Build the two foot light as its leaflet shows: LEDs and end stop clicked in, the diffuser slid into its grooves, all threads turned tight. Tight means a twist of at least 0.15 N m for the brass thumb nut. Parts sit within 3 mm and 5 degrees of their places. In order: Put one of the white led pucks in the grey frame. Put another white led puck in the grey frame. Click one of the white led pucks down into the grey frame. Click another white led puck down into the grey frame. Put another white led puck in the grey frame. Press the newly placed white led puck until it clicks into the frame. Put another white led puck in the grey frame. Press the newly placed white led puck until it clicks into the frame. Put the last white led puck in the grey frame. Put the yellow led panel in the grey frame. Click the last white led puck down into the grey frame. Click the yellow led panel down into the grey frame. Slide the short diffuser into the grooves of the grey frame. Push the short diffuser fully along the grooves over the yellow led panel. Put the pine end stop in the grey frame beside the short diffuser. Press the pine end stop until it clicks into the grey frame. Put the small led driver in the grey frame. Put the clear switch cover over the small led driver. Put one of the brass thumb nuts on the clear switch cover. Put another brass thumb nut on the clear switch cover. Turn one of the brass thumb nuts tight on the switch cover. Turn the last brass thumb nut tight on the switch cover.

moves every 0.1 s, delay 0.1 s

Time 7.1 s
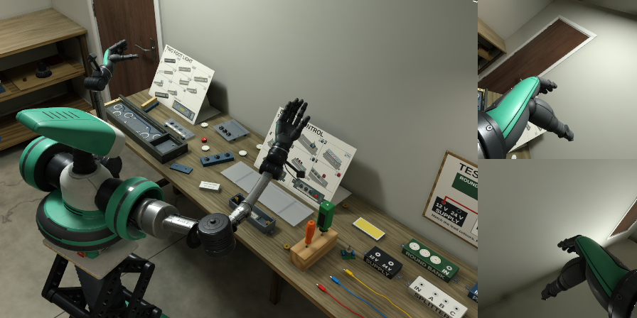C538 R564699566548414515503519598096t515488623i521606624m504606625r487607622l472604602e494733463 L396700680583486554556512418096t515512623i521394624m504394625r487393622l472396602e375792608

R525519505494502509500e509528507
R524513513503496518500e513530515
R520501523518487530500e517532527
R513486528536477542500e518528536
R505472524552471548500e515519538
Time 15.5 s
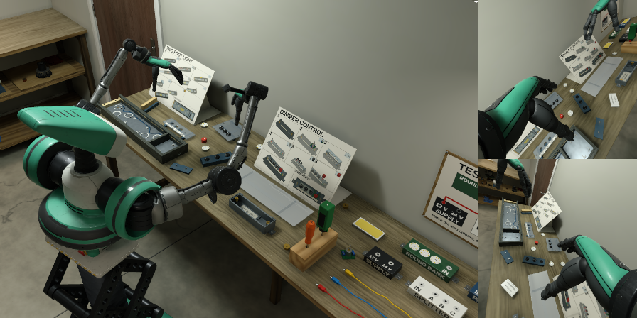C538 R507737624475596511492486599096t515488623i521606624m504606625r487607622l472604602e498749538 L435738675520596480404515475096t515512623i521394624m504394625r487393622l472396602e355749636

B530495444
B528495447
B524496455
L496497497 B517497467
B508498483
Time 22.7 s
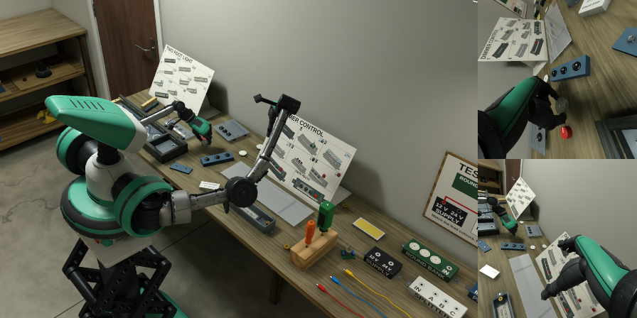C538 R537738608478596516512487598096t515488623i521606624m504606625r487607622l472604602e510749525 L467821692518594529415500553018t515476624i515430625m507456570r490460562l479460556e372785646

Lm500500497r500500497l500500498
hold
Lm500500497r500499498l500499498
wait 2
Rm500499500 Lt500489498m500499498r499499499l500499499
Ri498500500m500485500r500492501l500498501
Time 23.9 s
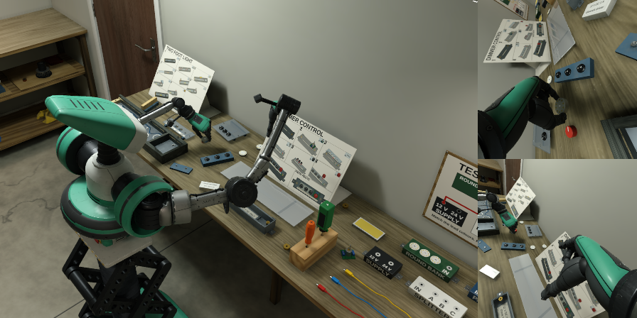C538 R537738608478596516512487598072t515488623i516604624m505546584r490541582l478541587e510749525 L467818692518594529415500553019t515476624i515429625m507455563r490458556l478458551e373784647

Rl500502486
Rr500500498l501500498
R502503498500501498500t500505501i500495501r500500499l501500497 L499494500499498499500
R505508495500503495500t500511502i500489502r500500499 L498486499498494498500
R509514490501505491500t500512501i500488501 L496478499498490497500
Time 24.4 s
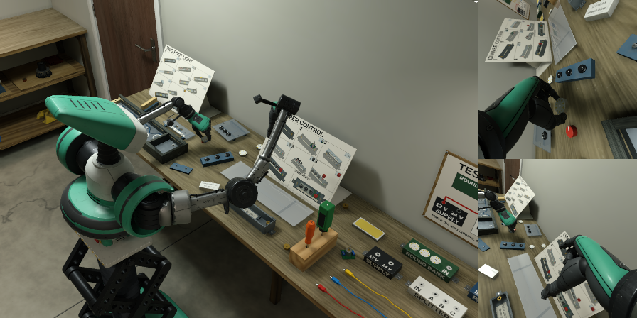C538 R538739608480597516513486598066t515491624i515602625m506543575r490540567l479539561e511749524 L467816692518594528414502551019t515476624i515429625m507455563r490458556l478458551e372784647

R513519487501507487500t500512500i500487500 L495471499497486495500
R515523485501509485500t500510500i500489500 L495465499496484494500e482495504
R516525484501509485500t500511500i500489500 L494464499496483494500e483493504
R519528482501510486500t500505500i500495500 L494465499496483494500
R523532480501511488500t500503500i500496500 L495465499496483494500
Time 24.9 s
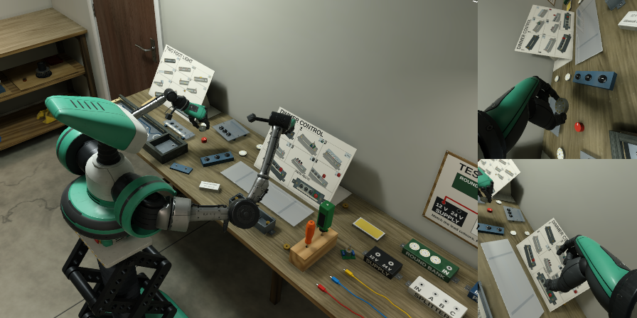C538 R547751601507598519523480595038t515510625i515582625m506543575r490540566l479539560e513760511 L465800691519594528404512525019t515476624i515429625m507455563r490458556l478458551e364782648

R525536479500511491500t500503500 L495465498495483494500
R527537479500511494500 L495464498495484494500
R528537478500511497500t500503500 L495464499496484494500
R528537478500511498500t500507499i500491499m500500499r500500499l500501499 L495465500496483494500
R528537478500512498500t500501500i500499500r500501500l500501500 L495465499495483494500
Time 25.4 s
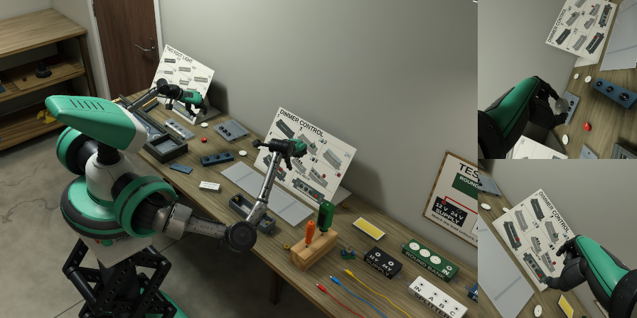C538 R562770589522596516539476589033t515514625i515579625m506543575r490540566l479539560e511770495 L462781691522594527403524494019t515476624i515429625m507455563r490458556l478458551e360779650

R528537478500512499500i500502500 L495465498495483495500
R528537478498511499500 L495468499496485495500
R528538479495512499500 L496475499497488496500
R527537481492512500500r500499500 L498485500498493498500
R525534483489512500500 L499494500499497499500
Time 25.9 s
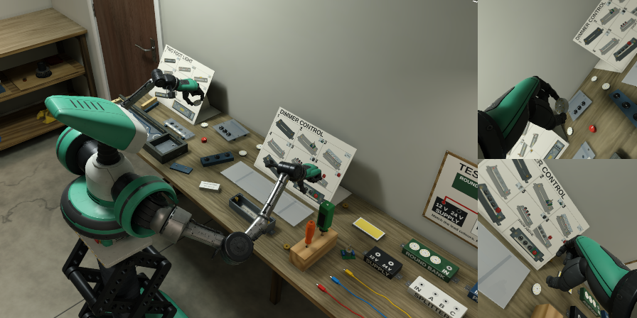C538 R577791577527596507557479579032t515514625i515579625m506543574r490541566l479540560e508775487 L460765690523594526411531467019t515476624i515429625m507455563r490458556l478458551e360775651

R524531484487511501500
R522528486486510501500
R518523488487509501500
R514518491489507500500
R509511494493505500500
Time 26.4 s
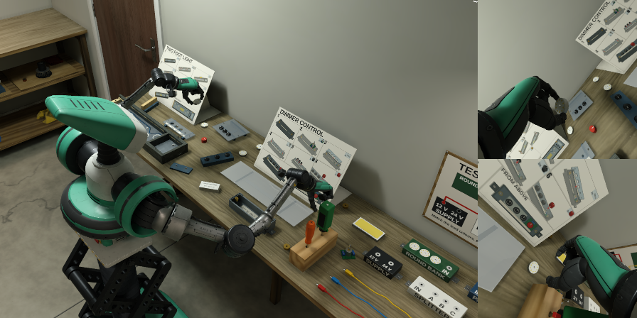C538 R589806569524595480571497570032t515514625i515579625m506543574r490540566l479540560e509776495 L460764690523594526412531465019t515476624i515429625m507455563r490458556l478458551e361775651

hold
hold
hold
R500500500
R500500500
hold
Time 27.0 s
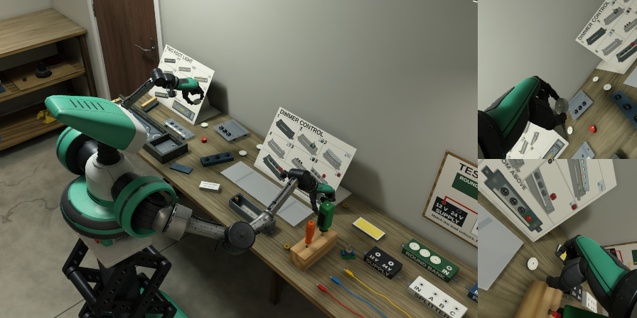C538 R590808568523594475573500568032t515514625i515579625m506543574r490540566l479540560e509775498 L460764690523594526412531465019t515476624i515429625m507455563r490458556l478458551e361775651

hold
R502513501
R503527502
R503537502
R503539502
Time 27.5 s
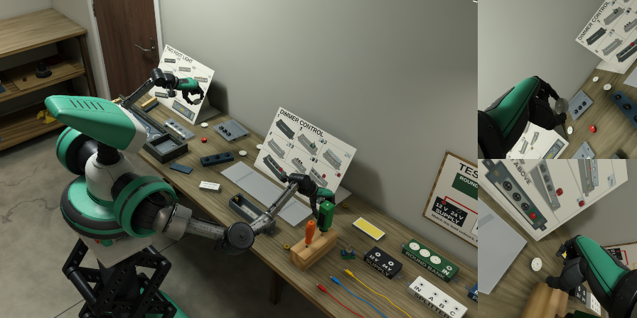C538 R591815568523594475573500568032t515514625i515579625m506543574r490540566l479540560e508777499 L460764690523594526412531465019t515476624i515429625m507455563r490458556l478458551e361775651

R502537501e497508504
R500532500
R500522500
R499514500
R499506499
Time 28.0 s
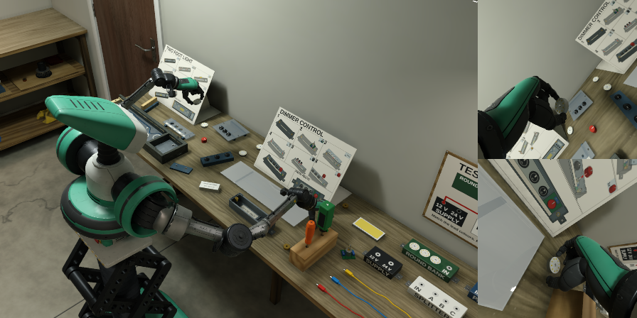C538 R592831569523594475573500568032t515514625i515579625m506543574r490540566l479540560e506782502 L460764690523594526412531465019t515476624i515429625m507455563r490458556l478458551e361775651

hold
R501505499t502500500
hold
hold
R500505498t503501500 Lt501490498i502511497r500499500
hold
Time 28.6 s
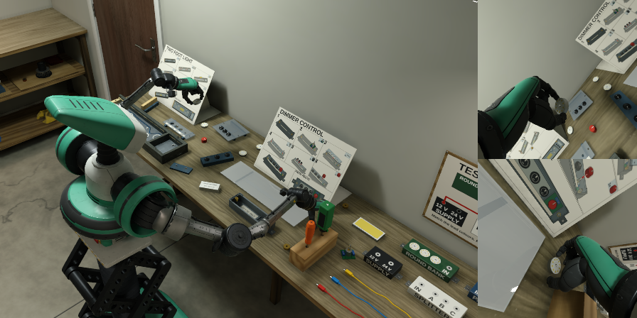C538 R592831569523594475573500568032t513514624i515579625m506543574r490540566l479540560e506782502 L459764690523594526412532465019t515476624i515429625m507455563r490458556l478458551e361775651

hold
R501502498499500501500t503503500i500497500
R501499497t502505500i500495500
R500499498
Rt500504500i500495500
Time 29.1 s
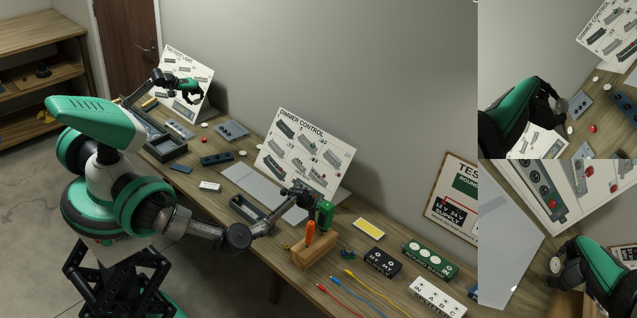C538 R592831568523594475573501568029t515516624i515577625m506543574r490540566l479540560e506782502 L460765690523594526412531465019t515476624i515430625m507455563r490457556l478458551e361775651

Rt500504500i500495500
Ri500495500
R500499500t500503500i500495500
R500498500t500504500i500495500
R500494500t499502500i500498500
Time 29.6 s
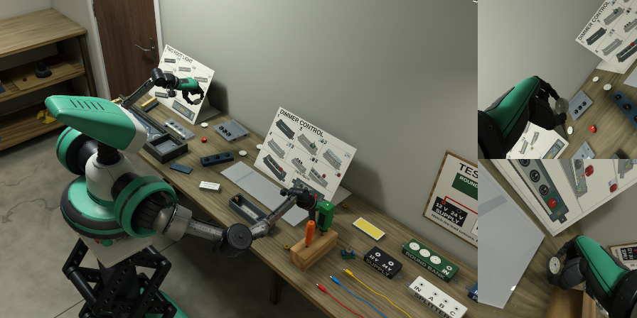C538 R592831568523594474573501568021t516521624i515571625m506543574r490540566l479540560e506782501 L460764690523594526412531465019t515476624i515430625m507455563r490457556l478458551e361775651

R500488500t500506499i501494499m500500499r500501498l500500498
R500480500t500509498i501490498m500500497r500500497
R500474499t501509498m500500497r500500497l501500497
R500473500t501511498i501488497m500500497r500500497
R500477500t501512498m500500497r500500497l501501498
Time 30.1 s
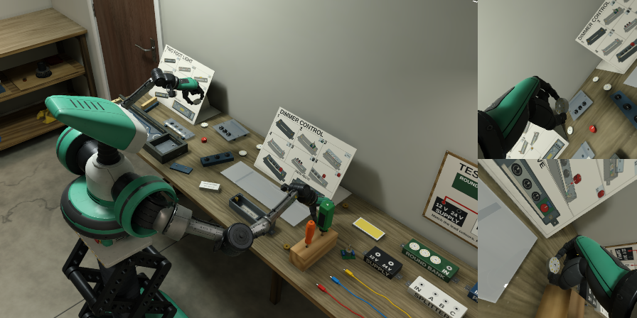C538 R592823568523594475573501568019t515522624i515569626m507543571r490540564l479540557e507779500 L460764690523594526412531465019t515476624i515430625m507455563r490457556l478458551e361775651

R500486500m500500497r500500497l500500498
Rm500500497r500500497l500500498
Rm500500497r500500497l500500498
Rm500500497r500501497l500501498
Rm500500497l500501498
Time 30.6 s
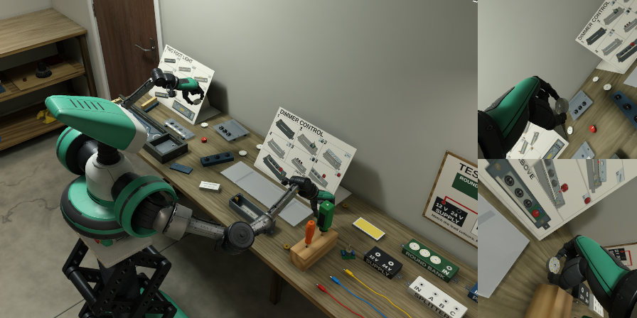C538 R592817568523594475573501568019t515522624i515569625m507544566r490540559l479540554e508778500 L460765690523594526412531465019t515476624i515430625m507455563r490457556l478458551e361775651

hold
Rm500501498r499501499l500501498
hold
R498498500 L500501499
R493490503502498500500m500501500r500502499 L501507492501502502500
R487480506505495499500 L503515485502505504500
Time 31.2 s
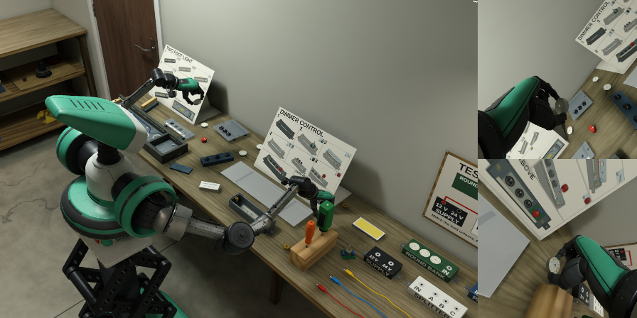C538 R591817568523594475573501568019t515522624i515569625m507545563r490542556l478542551e508778500 L460765690523594526411531466019t515476624i515430625m507455563r490457556l478458551e361775651

R479469509508493499500 L505525476503507507500
R474462511510492500500 L506532470504509508500
R472459513510491500500 L507535467504510509500
R471459514509491500500e500492484 L507536467504510509500
R471459515508491500500e501491488 L507536467504510509500
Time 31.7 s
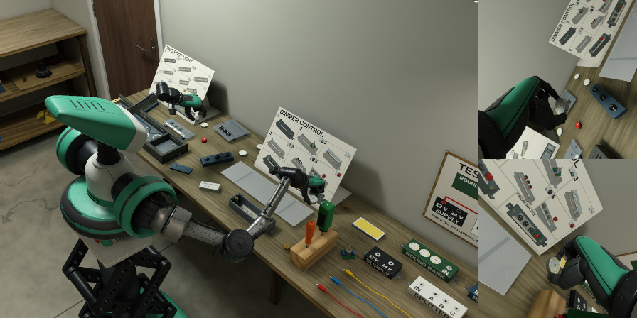C538 R579799575526596493563488577019t515522624i515569625m507545563r490543556l478542551e508776491 L463780676514595530404520481019t515476624i515430625m507455563r490457556l478458551e359779650

R471458514508491500500 L507536466503510510500
R471458514508491499500 L506536467503510510500
R471459514507491499500 L506534469503510509500
R471459514507492499500 L505527474502508507500
R473461513507492499500 L504519481501505505500
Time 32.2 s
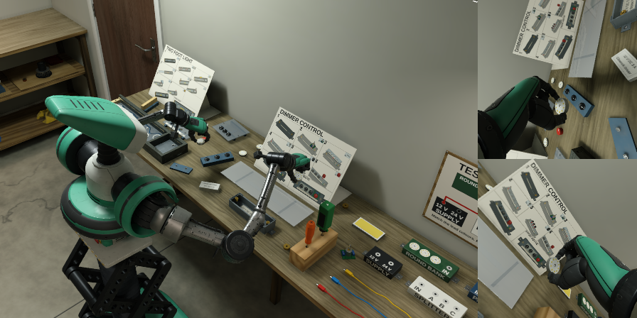C538 R564777583528595511549476584019t515522624i515569625m507545563r490543556l478542551e508773487 L466799658504594534400504500019t515476624i515430625m507455563r490457556l478458551e362784647

R478468511506493499500 L502510490500503503500
R484477508504495499500
R491487504 Lt502489498
R497496501501499500500
hold
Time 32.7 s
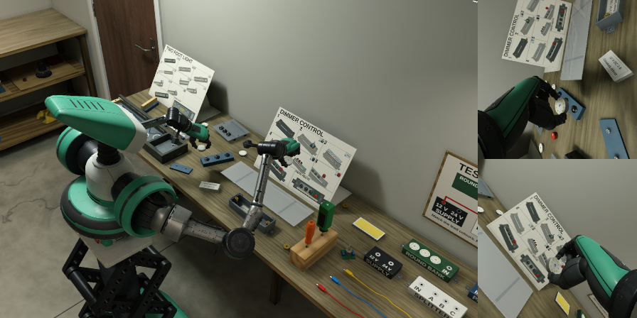C538 R555764588528594520541469585019t515522624i515569625m507545563r490543556l478542551e509771488 L466803655501594534400500504019t515476624i515430625m507455563r490457556l478458551e364786646

hold
hold
B500501500
B500504500
B500509500
B499515500
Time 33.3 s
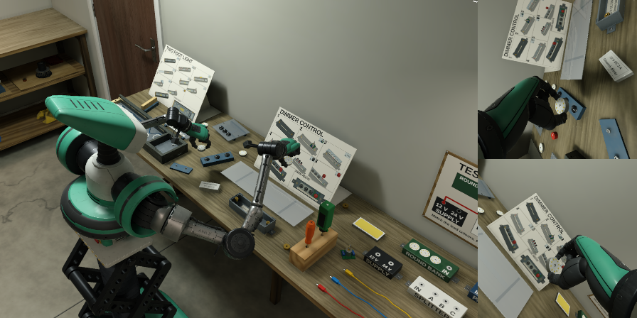C538 R555765588528594521541468585019t515522624i515569625m507545563r490543556l478542551e509771489 L466803655501594534400500504019t516477624i516430625m507455563r490457556l478458551e363786647

B499520500
B499525500
B499529500
B499534500
B499538500
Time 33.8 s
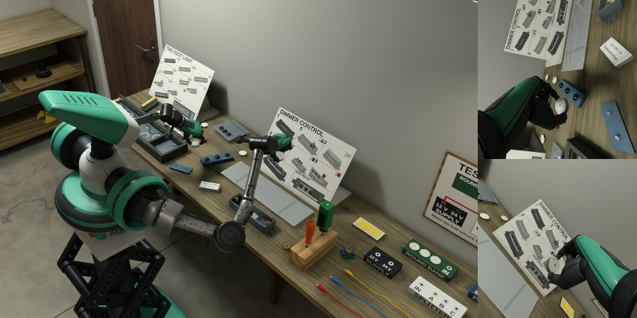C538 R547765596528594521541468585019t515522624i515569625m507545563r490543556l478542551e501771496 L458803663501594534400500504019t516477624i516430625m507455563r490457556l478458551e355786655

B498542500
B498545500
B498549500
B498552499
B497555499
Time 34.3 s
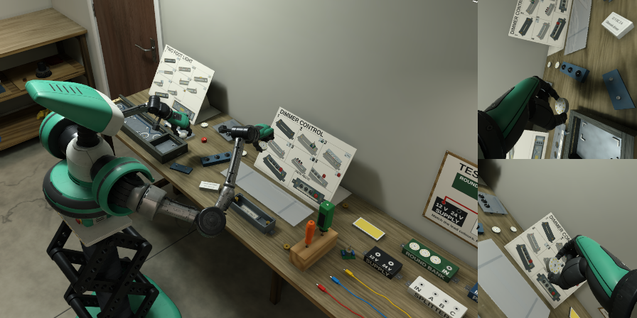C538 R530765612528594521541468585019t515522624i515569625m507545563r490543556l478542551e485771513 L442803679501594534400500504019t516477624i516430625m507455563r490457556l478458551e339786671

L499500501 B497558500
B498560500
B498561500
B497562500
B497564500
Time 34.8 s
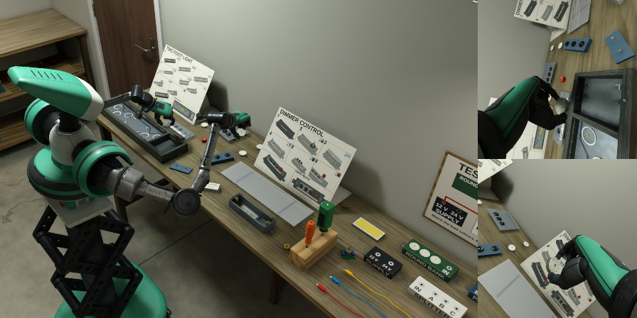C538 R508764634528594521541468585019t515522624i515569625m507545563r490543556l478542551e462771535 L419803702502594534400500504019t516477624i516430625m507455563r490457556l478458551e317786693

Lt500489498i501510498 B498565500
B497564500
B497564500
B497564499
B498563499
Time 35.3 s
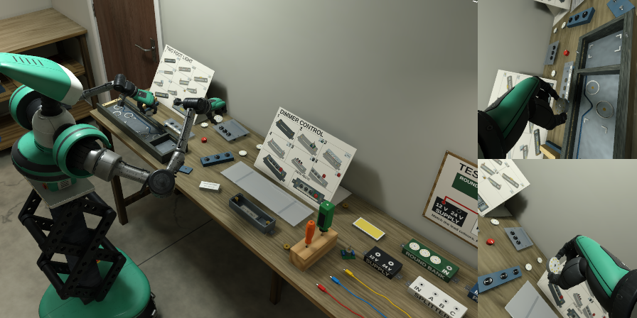C538 R483765658528594521541469585019t515522624i515569625m507545563r490543556l478542551e438771559 L395803726501594534400500504019t515476624i515430625m507455563r490457556l478458551e292786717

B498560500
B498559500
B497557500
B497554500
B498551500
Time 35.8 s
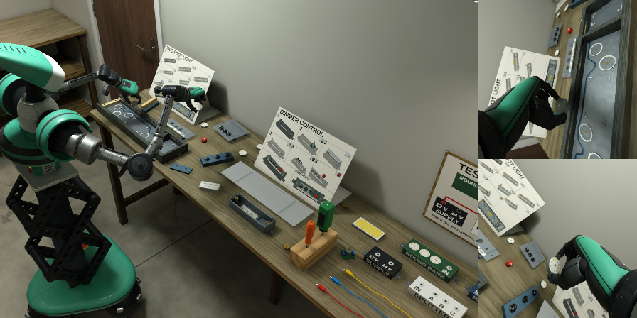C538 R461765681528594521541469585019t515522624i515569625m507545563r490543556l478542551e414771581 L372803749502594534400500504019t515476624i515430625m507455563r490457556l478458551e269786740

B498548500
B498545500
B498541500
B499537500
B499532500
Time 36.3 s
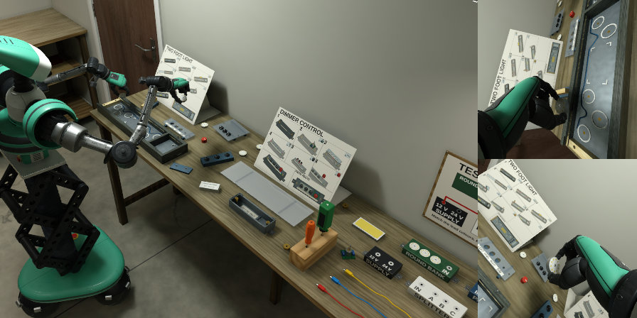C538 R442765699528594521541469585019t515522624i515569625m507545563r490543556l478542551e396771599 L354803767502594534400500504019t515476624i515430625m507455563r490457556l478458551e251786758

R501500499 B499528500
B499523500
B499518500
B499513500
B500508500
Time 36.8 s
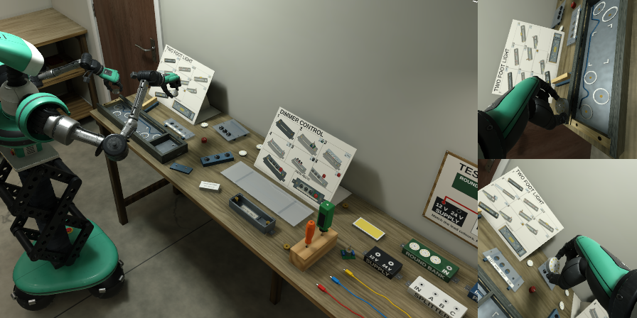C538 R432764709528594521541469585019t515522624i515569625m507545563r490543556l478542551e387771609 L344803777502594534400500504019t515476624i515430625m507455563r490457556l478458551e241786768

B500504500
hold
hold
hold
Rt500512497
